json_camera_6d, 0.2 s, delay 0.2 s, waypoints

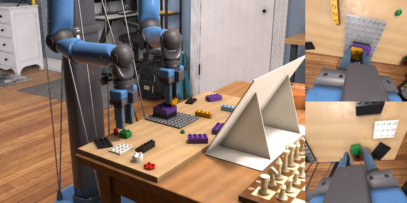R -92 70 1375, 1 95 31, -49 28 -82, 44. L 70 -9 1543, 2 95 31, -63 25 -74, 31. Base. Camera 561, -1 -95 -31
{"right": {"position": [-0.092, 0.070, 1.375], "rotation": [0.870, 0.141, -0.473, -0.494, 0.276, -0.825], "gripper": 0.044}, "left": {"position": [0.070, -0.009, 1.543], "rotation": [0.779, 0.183, -0.600, -0.627, 0.251, -0.738], "gripper": 0.031}, "base": [0.000, 0.000, 0.000]}

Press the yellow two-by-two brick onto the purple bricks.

{"right": {"position": [-0.092, 0.070, 1.374], "rotation": [0.870, 0.138, -0.473, -0.492, 0.280, -0.825], "gripper": 0.044}, "left": {"position": [0.069, -0.005, 1.544], "rotation": [0.779, 0.185, -0.599, -0.627, 0.249, -0.738], "gripper": 0.000}, "base": [0.000, 0.000, 0.000]}
